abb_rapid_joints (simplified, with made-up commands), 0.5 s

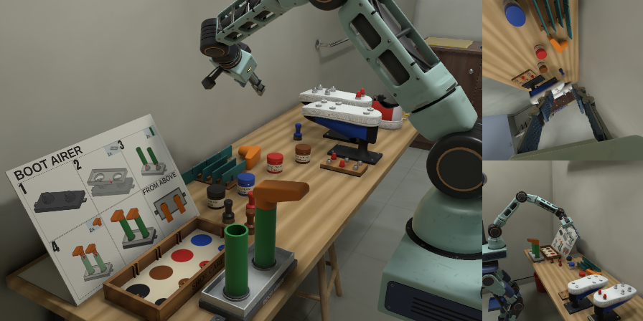R joints 0 38 -15 83 -55 53 -59, 627 -319 317, 14 -80 -58, 96 -3 27, 47. Torso joints 359. Base. Camera -39 795 663, 49 -77 -41, -85 -53 0
MoveAbsJ [-0.3,37.6,-15.1,82.6,-55.0,53.0,-58.6], v10, fine, tool0;
g_MoveTo 47.2;
Set_torso [358.9];
Set_base [0.0,0.0,0.0];

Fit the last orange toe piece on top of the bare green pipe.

MoveAbsJ [9.5,50.2,-9.7,74.3,-51.9,44.0,-72.6], v300, fine, tool0;
Set_base [0.0,-0.2,0.0];
